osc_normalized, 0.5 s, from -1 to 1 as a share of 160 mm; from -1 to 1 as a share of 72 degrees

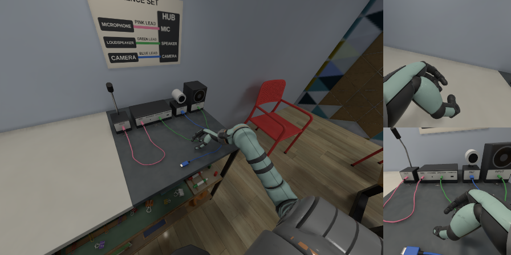R 450 -308 70, 17 72 -67, 97 -25 -2, 19, tips 13 17 105, 12 62 105, 5 36 62. L 476 356 171, 40 -71 -58, -87 -49 -1, 13, tips 14 -21 90, 14 -58 92, 5 -37 62. Base. Head -34 32. Camera 170 -50 492, 59 -47 -66, -55 -83 11

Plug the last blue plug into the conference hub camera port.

[-0.185, 0.182, -0.188, -0.002, -0.020, 0.174, 0.52, 0.000, 0.000, 0.000, 0.000, 0.000, 0.000, 0.000, 0.000, 0.000, 0.000, 0.000, 0.000, 0.000, 0.000, 0.000, 0.66, 0.000, 0.000, 0.000, 0.000, 0.000, 0.000, 0.000, 0.000, 0.000, 0.000, 0.000, 0.000, 0.000, 0.000]
